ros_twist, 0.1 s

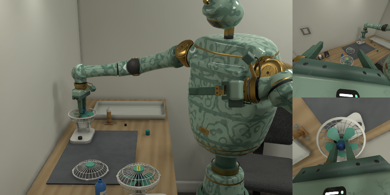R 422 -652 954, 0 0 -100, 79 61 0, 25. L 434 287 1307, 46 -87 -17, -88 -41 -24, 110. Camera 1042 944 1579, -51 -80 -31, -84 54 0

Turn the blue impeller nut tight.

right_twist: {linear: {x: 0.000, y: 0.000, z: 0.000}, angular: {x: 0.00, y: 0.00, z: -2.11}}
right_gripper: {position: 0.019}
left_twist: {linear: {x: 0.000, y: 0.000, z: 0.000}, angular: {x: 0.00, y: 0.00, z: 0.00}}
left_gripper: {position: 0.110}
